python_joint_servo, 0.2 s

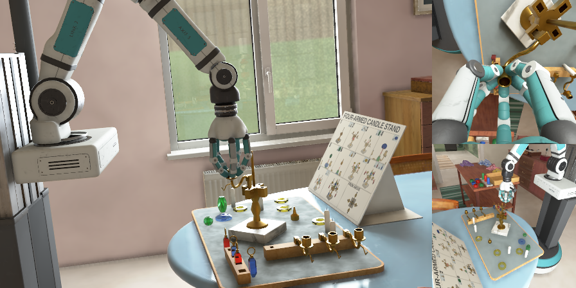R joints -3 18 125 1 37 47, 483 23 225, 0 1 -100, 70 -72 -1, 17, tips 0 -16 146, 16 -6 147, 11 13 146, -10 13 146, -15 -5 146. Torso joints 707. Base. Camera 434 -1369 543, 1 99 -17, 100 -3 -9
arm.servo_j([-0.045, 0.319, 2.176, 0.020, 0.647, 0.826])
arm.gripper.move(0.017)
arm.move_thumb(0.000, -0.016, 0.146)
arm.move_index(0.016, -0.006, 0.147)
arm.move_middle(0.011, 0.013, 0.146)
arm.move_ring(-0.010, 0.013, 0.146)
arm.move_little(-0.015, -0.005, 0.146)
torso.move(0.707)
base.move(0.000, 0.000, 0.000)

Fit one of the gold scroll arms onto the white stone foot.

arm.servo_j([-0.048, 0.317, 2.179, 0.021, 0.645, 0.826])
arm.gripper.move(0.002)
arm.move_thumb(-0.001, -0.007, 0.141)
arm.move_index(0.003, -0.001, 0.140)
arm.move_middle(0.000, 0.003, 0.139)
arm.move_ring(-0.001, -0.001, 0.137)
arm.move_little(0.001, -0.001, 0.137)
